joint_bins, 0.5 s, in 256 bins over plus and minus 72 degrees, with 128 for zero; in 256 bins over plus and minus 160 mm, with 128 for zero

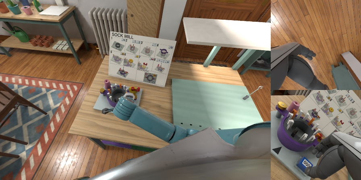R joints 13 6 -43 107 -26 -97 68, 407 -98 857, 1 0 -100, 87 -50 1, 38, tips 15 20 125, 21 73 125, 4 73 125. L joints -44 15 -2 64 2 -54 1, -259 381 640, -95 20 -25, -27 -9 96, 96, tips 15 12 123, 21 -106 124, 4 -106 125. Torso joints 381. Base. Head -21 54. Camera 113 -26 1427, 55 -21 -81, -36 -93 0

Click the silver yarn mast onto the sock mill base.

131 128 128 135 129 119 125 102 128 128 128 128 128 128 128 128 128 128 128 128 128 128 128 128 255 128 128 128 128 128 128 128 128 128 129 128 128 128 128 128
